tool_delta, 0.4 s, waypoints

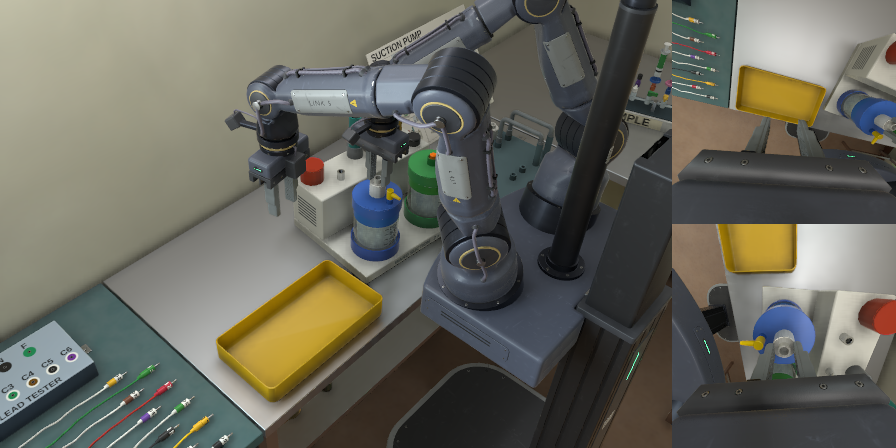R 89 901 1162, 0 100 0, -76 0 65, 27. L -95 797 956, 1 100 0, 56 0 83, 39. Base. Camera 1121, 0 66 75, 100 0 0

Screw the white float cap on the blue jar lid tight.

R500500500500500500496 L500500500500500500500 B500500500
